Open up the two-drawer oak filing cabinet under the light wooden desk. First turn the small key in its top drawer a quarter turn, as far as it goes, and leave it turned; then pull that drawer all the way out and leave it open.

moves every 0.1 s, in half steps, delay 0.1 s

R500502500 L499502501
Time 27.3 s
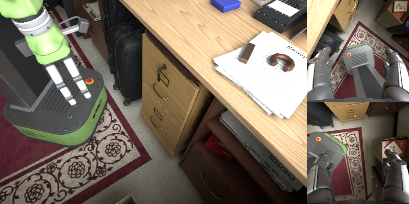C555 R455594331513599504545497411126t518426647i518574647m482574647r482426647e384563361 L454578414508597477456483412126t518574647i518426647m482426647r482574647e393557466

R500506497497494500500t500506500i500494500m500494500r500506500
R499512493493486501500t500512500i500489500m500489500r500511500
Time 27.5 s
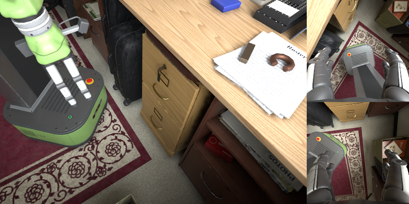C555 R455594331513599504546497411126t518426647i518573647m482573647r482427647e384563361 L454578414508597477456483412126t518574647i518426647m482426647r482574647e393557466

R503518483483472502500t500511500i500489500m500489500r500511500
R508524473473456506500t500509499i500490499m500490499r500510499
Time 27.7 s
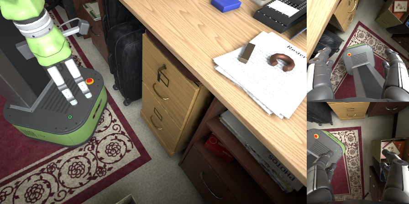C555 R455596330512599501552495414114t518435647i518565647m482565647r482435647e384564361 L454578414508597477456483412126t518574647i518426647m482426647r482574647e393557466

R515526464464438509500t500506500i500489500m500489500r500511500
R518526458457426510500t500505500i500489500m500489500r500511500
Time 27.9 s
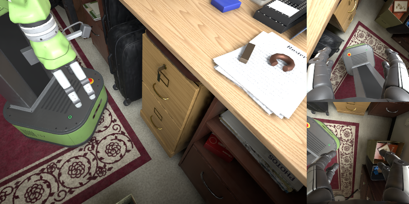C555 R456598326510599492567487426103t518440647i518559647m482559647r482441647e384564361 L454578414508597477456483412126t518574647i518426647m482426647r482574647e393557466

R521524455453422511500t500505500i500488500m500488500r500512500
R524522456453422514500t500507500i500489500m500489500r500511500
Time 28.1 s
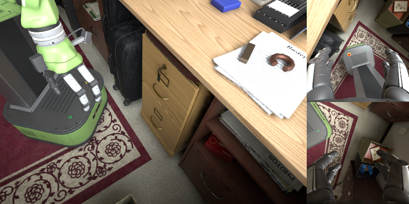C555 R458601321510597480585481451093t518443647i518552647m482552647r482448647e384565360 L454578414508597477456483412126t518574647i518426647m482426647r482574647e393557466

R528520457453420514500t500508500i500489500m500489500r500511500
R531516460451420515500t500508500i500488500m500488500r500512500
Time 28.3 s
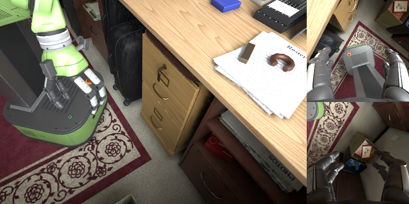C555 R461603316512594467596480480082t518448647i518545647m482545647r482455647e384566360 L454578414508597477456483412126t518574647i518426647m482426647r482574647e393557466

R534514463450422517500t500509500i500489500m500489500r500511500
R538510467450424520500t500509500i500495500m500495500r500505500
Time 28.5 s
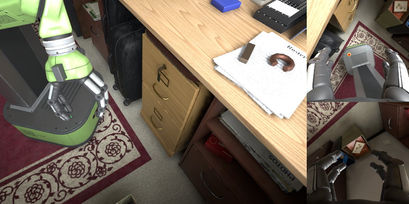C555 R465604312518588456598485512070t518453647i518538647m482538647r482462647e382567361 L454578414508597477456483412126t518574647i518426647m482426647r482574647e393557466

R542508472448424521500t500509500i500496500m500496500r500504500
R546506476448424521500i500499500m500499500r500501500
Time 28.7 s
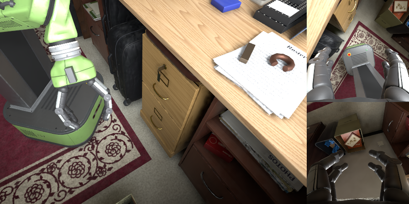C555 R469605308525581447592498540060t518459647i518535647m482535647r482465647e381568361 L454578414508597477456483412126t518574647i518426647m482426647r482574647e393557466

R549506482446426521500t500508499i500484497m500484497r500516497
R550506486444428522500t500502500i500499500m500499500r500501500
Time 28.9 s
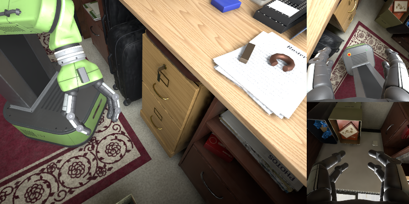C555 R475605305534573441577514562055t518463647i518534647m482534647r482466647e379569361 L454578414508597477456483412126t518574647i518426647m482426647r482574647e393557466

R551504493443428524500t500506499i500495499m500495499r500505499
R554504499441430522500t500501500i500507501m500507501r500493501
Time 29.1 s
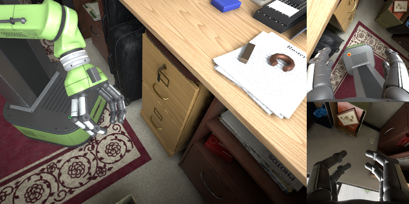C555 R481605304544564437557534575046t518466646i518528646m482528646r482472646e378570362 L454578414508597477456483412126t518574647i518426647m482426647r482574647e393557466

R556504508438432522500
R558504512437434521500
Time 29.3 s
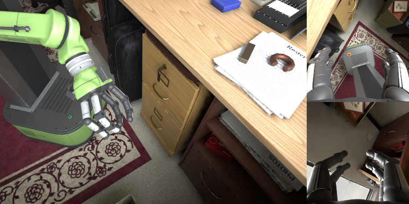C555 R487605304555555437534554577046t518468646i518530646m482530646r482470646e378570362 L454578414508597477456483412126t518574647i518426647m482426647r482574647e393557466

R557504520434434520500
R556508527434436520500
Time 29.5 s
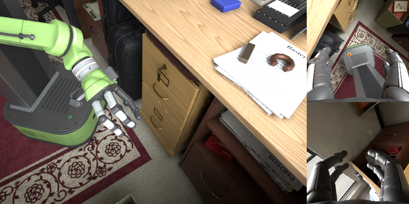C555 R493605305566545440511573567049t518467646i518533647m482533647r482467647e378571362 L454578414508597477456483412126t518574647i518426647m482426647r482574647e393557466

R554508537433438519500
R551510543432438515500
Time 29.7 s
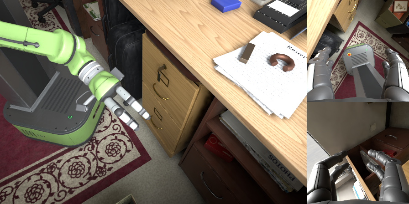C555 R500606309575537446492587548050t518467646i518533647m482533647r482467647e378572362 L454578414508597477456483412126t518574647i518426647m482426647r482574647e393557466

R546510550429438512500
R542512557429440509500
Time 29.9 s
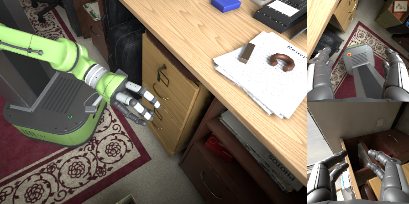C555 R505606314585529455478595522050t518467646i518533647m482533647r482467647e380572361 L454578414508597477456483412126t518574647i518426647m482426647r482574647e393557466

R536514565426440506500
R529516572426440503500
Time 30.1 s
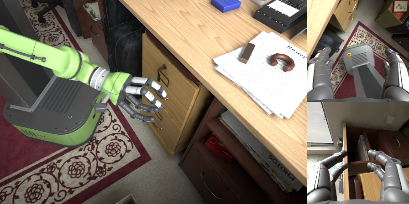C555 R510607320592522468474596491050t518467646i518533647m482533647r482467647e381572361 L454578414508597477456483412126t518574647i518426647m482426647r482574647e393557466

R520518577427440498500
R514520580428442493500
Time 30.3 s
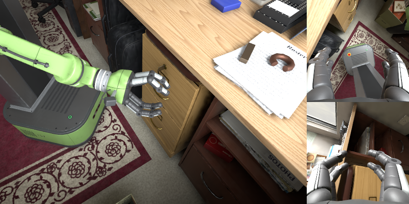C555 R513608328597517483478589461050t518467646i518533647m482533647r482467647e383571361 L454578414508597477456483412126t518574647i518426647m482426647r482574647e393557466

R503520582427442489500
R493520586427442483500
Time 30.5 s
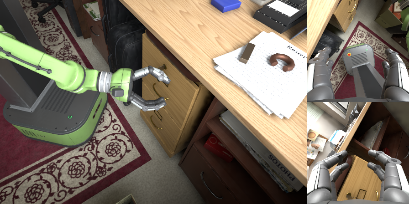C555 R515610337599511499491576435050t518467646i518533647m482533647r482467647e385573360 L454578414508597477456483412126t518574647i518426647m482426647r482574647e393557466

R480520587429442476500
R470520585430444472500
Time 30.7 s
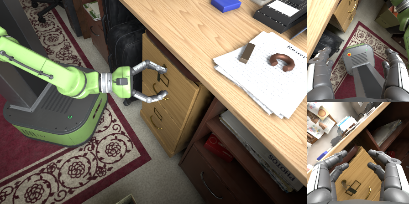C555 R514612347598507517510556418050t518467646i518533647m482533647r482467647e386574360 L454578414508597477456483412126t518574647i518426647m482426647r482574647e393557466

R461518578437448468500 L499502499
R454514568446454468500
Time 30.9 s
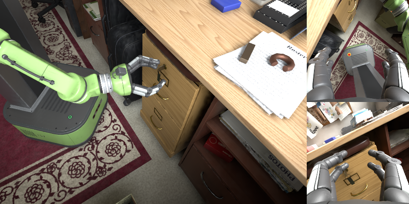C555 R510613356594504534531532411050t518467646i518533647m482533647r482467647e387575359 L454578414508597477456483412126t518574647i518426647m482426647r482574647e393557466

R460510551458464473500
R471506533474476481500
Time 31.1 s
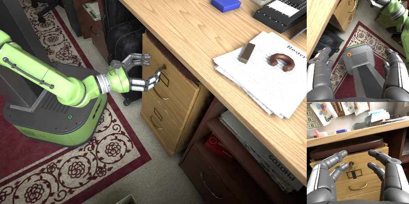C555 R505615363588501548547511413050t518467646i518533647m482533647r482467647e388576359 L454578414508597477456483412126t518574647i518426647m482426647r482574647e393557466

R484504515488486490500
R494502505
